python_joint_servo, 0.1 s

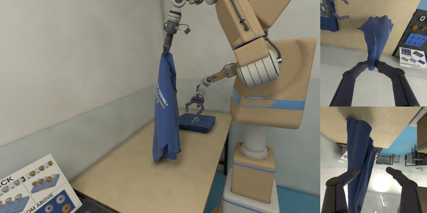R joints 55 54 -78 99 -34 26 -52, 369 -130 298, 3 89 -45, -100 -1 -8, 60, tips 0 -39 146, 0 38 147. L joints 158 -6 -125 67 -74 58 80, 424 96 683, 36 0 -93, -21 97 -8, 1, tips 0 7 146, 0 -11 147. Torso joints 685. Base. Camera 32 858 692, 48 -82 -31, -87 -48 -9
right.servo_j([0.964, 0.942, -1.363, 1.724, -0.597, 0.459, -0.902])
right.gripper.move(0.060)
right.move_thumb(0.000, -0.039, 0.146)
right.move_index(0.000, 0.038, 0.147)
left.servo_j([2.749, -0.113, -2.186, 1.169, -1.295, 1.004, 1.390])
left.gripper.move(0.001)
left.move_thumb(0.000, 0.007, 0.146)
left.move_index(0.000, -0.011, 0.147)
torso.move(0.685)
base.move(0.000, 0.000, 0.000)

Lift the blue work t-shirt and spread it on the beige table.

right.servo_j([0.961, 0.953, -1.335, 1.756, -0.588, 0.491, -0.848])
left.servo_j([2.735, -0.116, -2.195, 1.168, -1.308, 1.039, 1.383])
left.gripper.move(0.000)
left.move_thumb(0.000, -0.018, 0.132)
left.move_index(0.000, 0.025, 0.125)
